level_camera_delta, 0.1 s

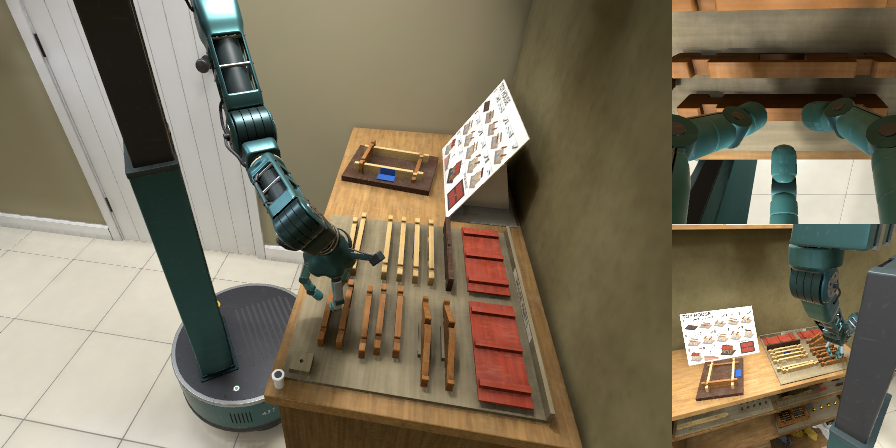R -14 635 562, 0 100 0, -65 0 -76, 28, tips 0 -22 152, 19 11 152, -19 11 152. Base. Camera 704, 0 62 78, 100 0 0

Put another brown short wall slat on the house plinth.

R501504501500500500501t500500500i500500500m500500500 B500500500
